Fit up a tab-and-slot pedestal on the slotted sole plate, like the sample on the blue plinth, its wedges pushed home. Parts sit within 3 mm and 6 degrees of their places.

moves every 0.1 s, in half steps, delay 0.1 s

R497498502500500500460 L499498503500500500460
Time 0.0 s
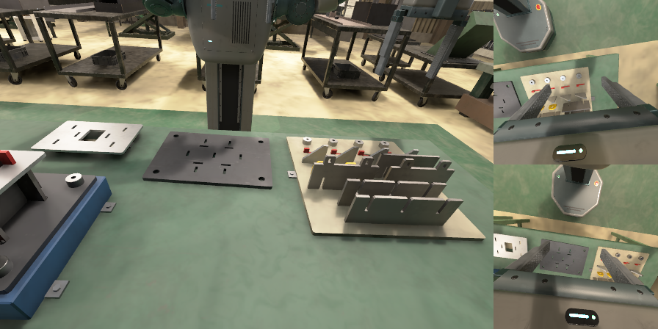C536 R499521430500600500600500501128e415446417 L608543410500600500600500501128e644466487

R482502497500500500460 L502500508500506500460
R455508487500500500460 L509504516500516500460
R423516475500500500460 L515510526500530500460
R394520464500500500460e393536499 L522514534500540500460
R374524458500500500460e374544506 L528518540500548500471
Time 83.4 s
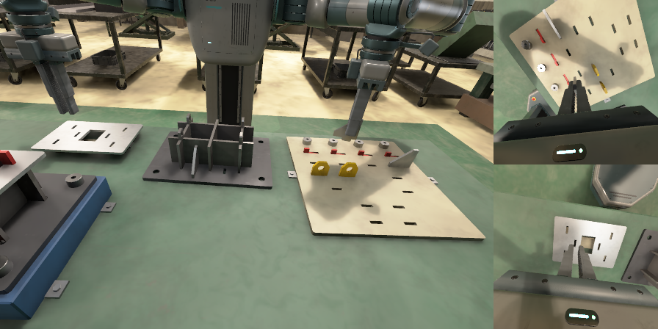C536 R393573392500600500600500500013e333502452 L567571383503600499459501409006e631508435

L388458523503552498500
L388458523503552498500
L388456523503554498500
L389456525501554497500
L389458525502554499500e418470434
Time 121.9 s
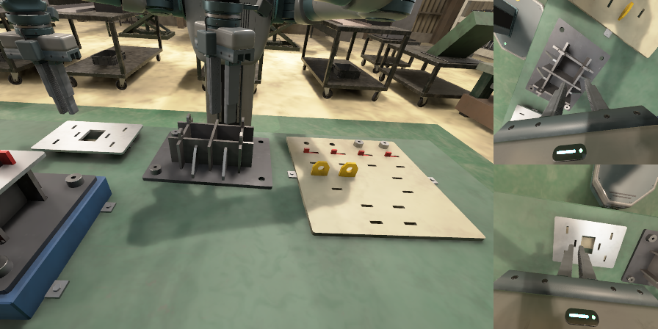C536 R393573392501600500600499500013e333502452 L498562374499600499563500422045e579501400

L649520550502506499500e639514556
L649520550502506499500
L647520551502508499500
L648518548
L648518548502508499500
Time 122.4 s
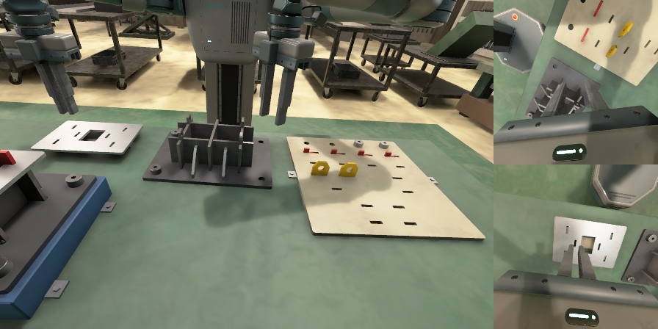C536 R393573392501600500600499500013e333501452 L526566383499600499559500419045e606504413

L648518548
L648518548502506499500
L646518549500506500500e607512609
L645520548500508500500
L645522548499508498500
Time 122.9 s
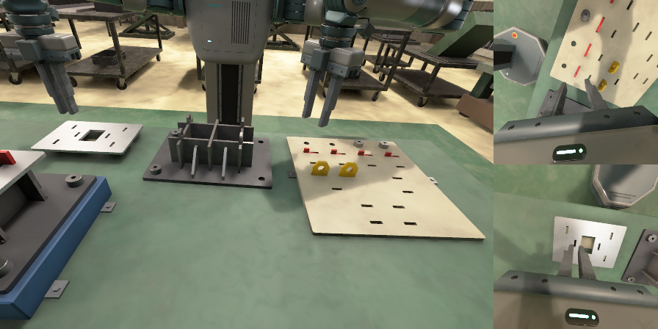C536 R393573392500600500600500500013e333501452 L555570392499600500556500417045e629507433

L644528549
L643536547502506499500
L640546546502506499500
L625560541502506499500
L602578536
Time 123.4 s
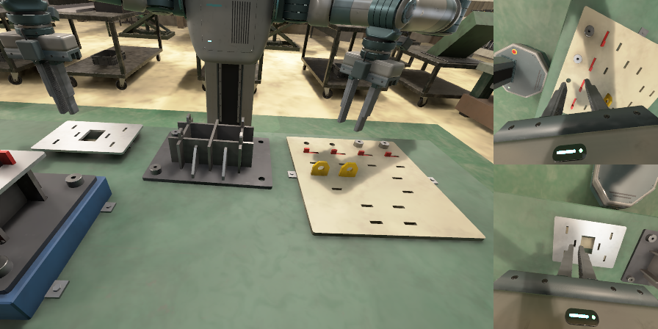C536 R393573392500600500600500500013e333501452 L582578400499600500552501414045e645512457

L571586526499504498500
L541582515
L518562508
hold
hold
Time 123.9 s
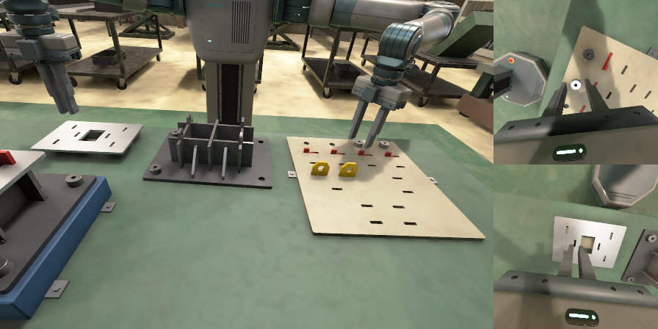C536 R393573392500600500600500500013e333501452 L591592403500600500550500414045e648516466

hold
hold
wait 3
L497500499
hold
hold
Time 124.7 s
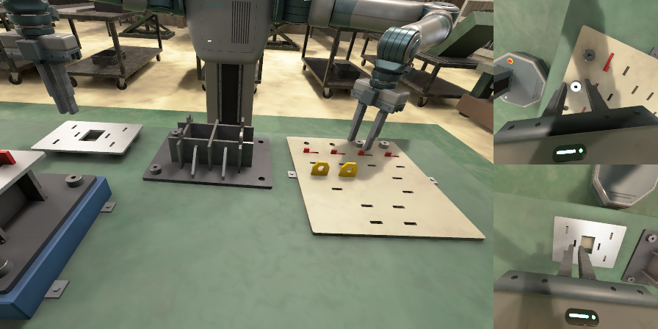C536 R393573392500600500600500500013e333501452 L591593403500600500550500414045e648516465

L498498501
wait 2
L499498503500500500460
L499498503500500500460
L499498503500500500460
L501498502500500500490
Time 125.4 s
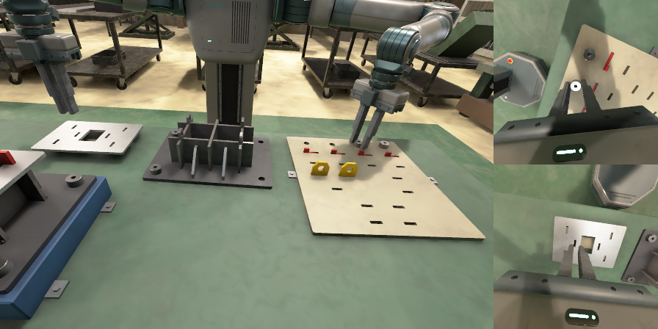C536 R393573392500600500600500500013e333501452 L591593403500600500550500414025e648516465

L500488500500500500490
L498466501500500500490
L482450501e496480486
L455444503501500502500
L422452501503502501500
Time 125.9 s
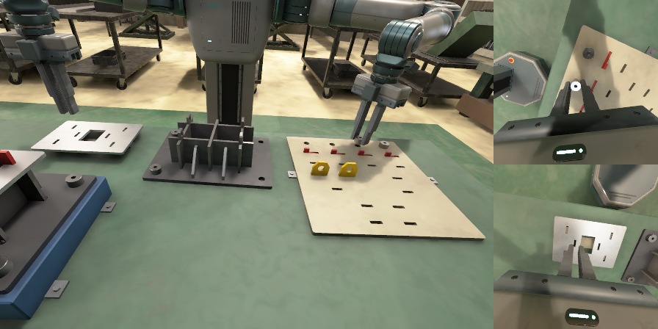C536 R394573392500600500600500500013e333501452 L589587403500600500550500414025e648514464

L393464499504502502500
L373478497505502501500
L362488497506502503500
L358494499506502503500e428498380
L357496500505502504500
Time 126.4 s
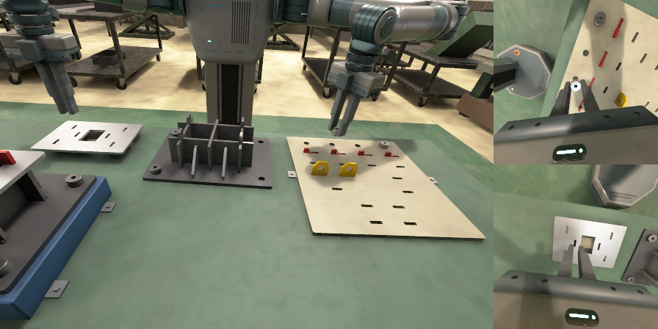C536 R393573392500600500600500500013e333501452 L566583402499600503549504413025e638514445

L357496500505502504500
L357498500505504504500
L357498500505504504500
L357500500505502504500
L361506500505502504500e395508406
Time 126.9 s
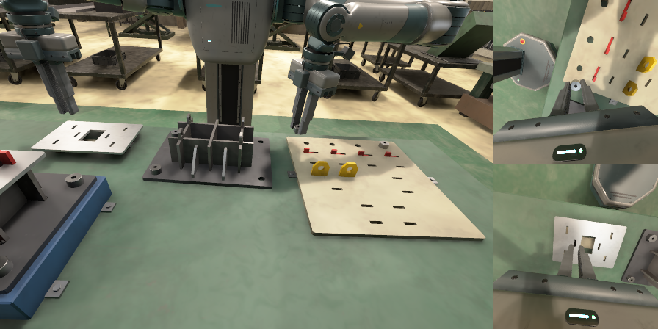C536 R393573392500600500600500500013e333501452 L538583402497600507547507412025e620514424

L371514501505502504500
L394524501
L427534501
L459532501
L482522501
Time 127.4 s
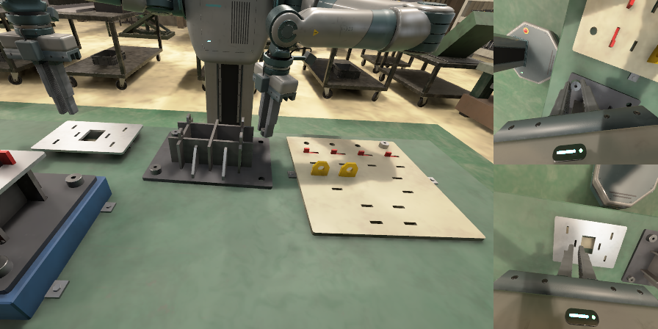C536 R393573392500600500600500500013e333501452 L518588401496599509547510412025e604517411

hold
hold
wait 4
L504498502
hold
hold
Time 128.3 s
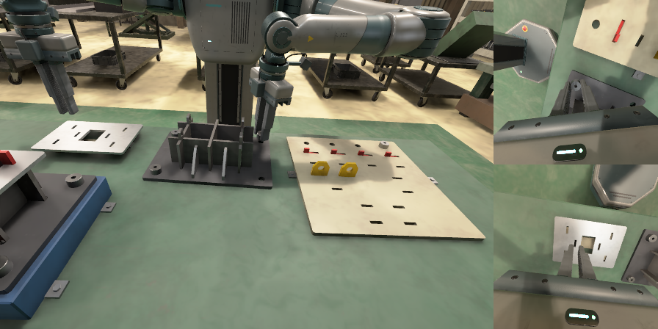C536 R393573392500600500600500500013e333501452 L517589401495599509546510412025e604519411

hold
hold
L501506502501500502500
L501512502
L501514502
L501512502
